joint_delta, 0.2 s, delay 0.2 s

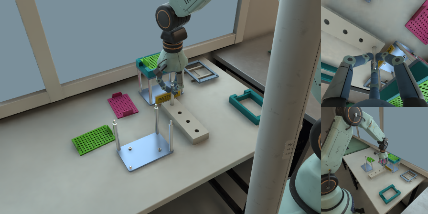R joints -27 25 103 -6 45 15, 428 218 95, 1 0 -100, 96 26 1, 7, tips 0 -12 145, 10 6 145, -10 5 145. Torso joints 272. Base. Camera -291 432 634, 75 -18 -64, -25 -97 -2

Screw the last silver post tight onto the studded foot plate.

R498476489503535497493t500510495i487492493m514492493 B500500500
